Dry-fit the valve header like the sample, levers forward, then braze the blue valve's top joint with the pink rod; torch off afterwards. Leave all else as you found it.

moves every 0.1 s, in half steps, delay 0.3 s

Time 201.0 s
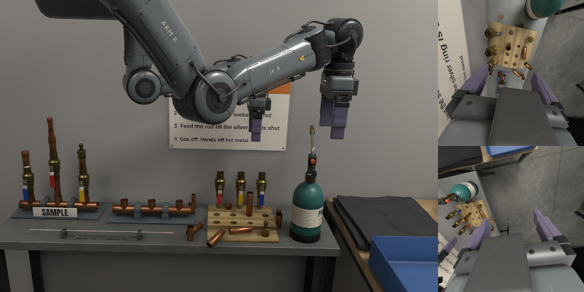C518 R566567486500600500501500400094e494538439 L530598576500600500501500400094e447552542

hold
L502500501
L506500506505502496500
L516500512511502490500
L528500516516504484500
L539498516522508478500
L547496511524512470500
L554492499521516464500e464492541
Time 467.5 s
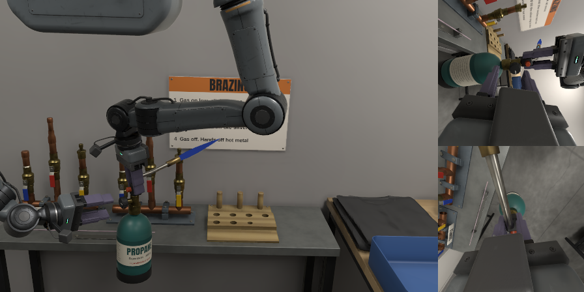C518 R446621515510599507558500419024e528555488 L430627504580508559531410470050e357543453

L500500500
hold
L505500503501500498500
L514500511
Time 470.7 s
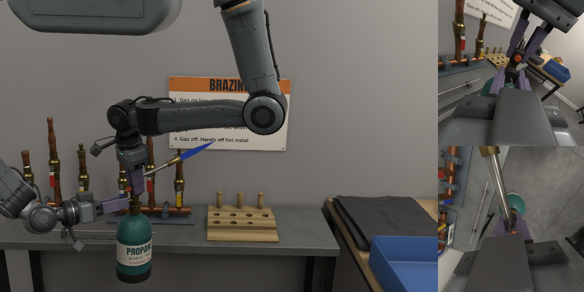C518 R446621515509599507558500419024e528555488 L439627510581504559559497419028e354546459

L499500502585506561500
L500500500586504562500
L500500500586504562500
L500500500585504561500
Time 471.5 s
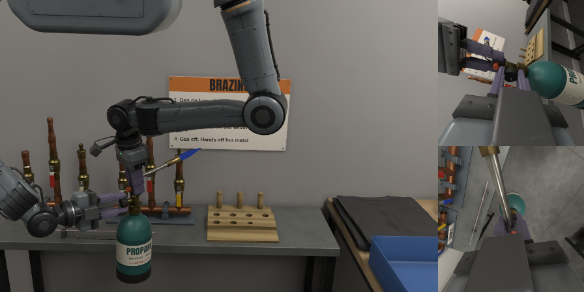C518 R446621515509599507559500419024e528555488 L439627510581505559495600499028e349548467

L500500500516500512500
hold
hold
hold
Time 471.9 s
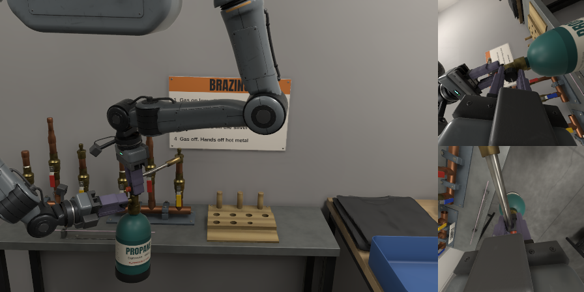C518 R446621515508599509558503419024e529555489 L439627510581505559464583542028e348549470

hold
hold
L502500501
hold
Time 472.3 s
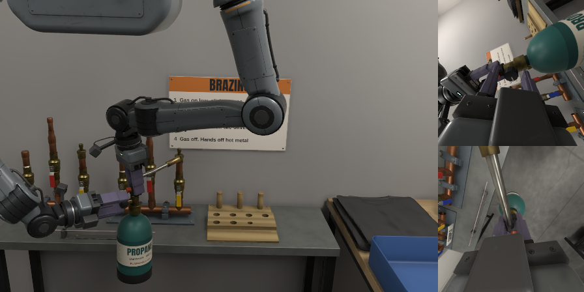C518 R446621515510599507558500419024e528555488 L439627510581505559464583543050e348549469

hold
hold
L498498499
L487498490
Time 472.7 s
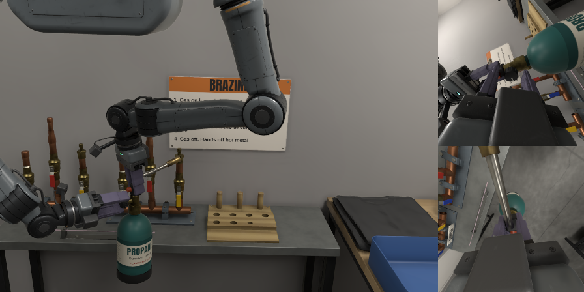C518 R446621515510599507558500419024e528555488 L439627510581505559464583543050e348549470

R500492500 L473498482
R513490501499498502500 L461498472
R534490501500494500500 L453498465
R557488501501490498500 L460498469
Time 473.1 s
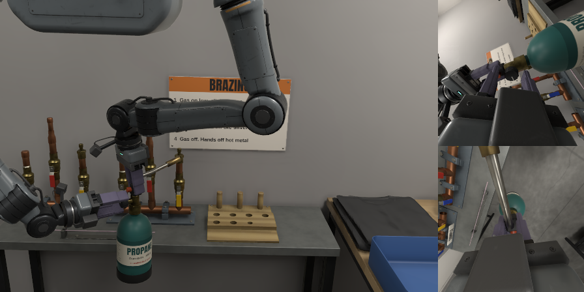C518 R446621515510599507558500419024e528555488 L437626508581505559464583543050e347548468

R575484502501488498500 L471498478
R589482503500486500500 L486500492
R600482503501482498500 L498500496
R606482502499482497500
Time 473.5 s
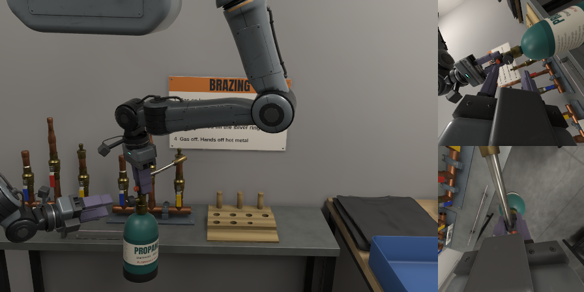C518 R455620515509599508563501422024e538551484 L428626502581505559464583543050e343544465

R605482506499482497500
R594482502501484498500
R588482505501486498500
R583482505500486500500e481462387
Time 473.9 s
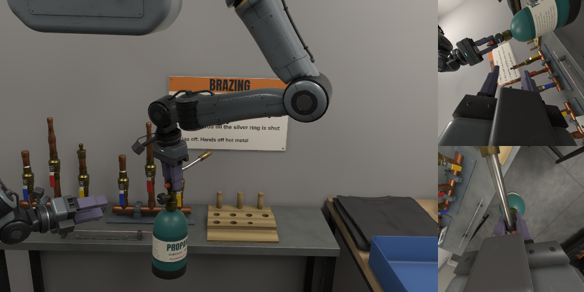C518 R478617516508599510572501431024e553540469 L427626501581505559464583543050e343544465

R583484500500486500500e461468389
R590484504499486497500e455476406
R602482509502484497500e458480433
R608480510502484497500e472486453
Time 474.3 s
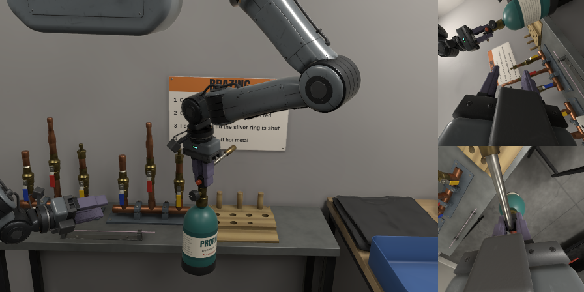C518 R496614517506599512581502441024e550531445 L427626501581505559464583543050e342544465

R611480505501484494500e502482480
R613478506501482494500e533472499
R611478509502482497500e552462507
R607480512502482497500e552460510
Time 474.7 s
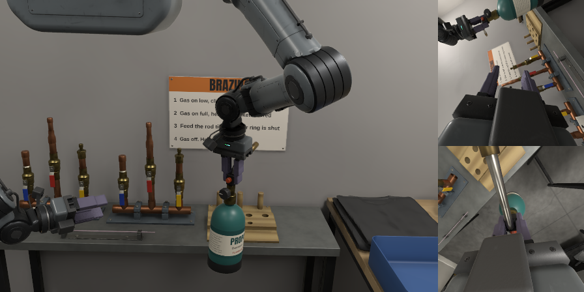C518 R518612517504599513587503451024e544527435 L427626501581505559464583543050e343544465

R604482517501482494500e556460519
R600482527500484493500e561460534
R597484543501484494500e556472547
R590484560502484497500e548486556
